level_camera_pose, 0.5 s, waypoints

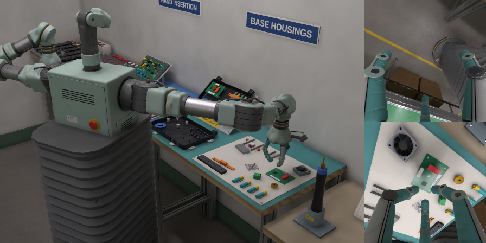R 358 861 1417, -1 100 1, -79 -1 -62, 30, tips 0 -23 147, 20 11 147, -20 11 146. L -607 669 1814, 0 100 0, 100 0 9, 142, tips 0 82 147, 71 -41 147, -71 -41 147. Base. Camera 1711, -1 44 90, 100 2 0
R589715604499600501421499438030t500500500i500500500m500500500 L348667703500600500600500509142t500500500i500500500m500500500 B500500500

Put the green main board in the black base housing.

R599723596500600500422500438030t500500501
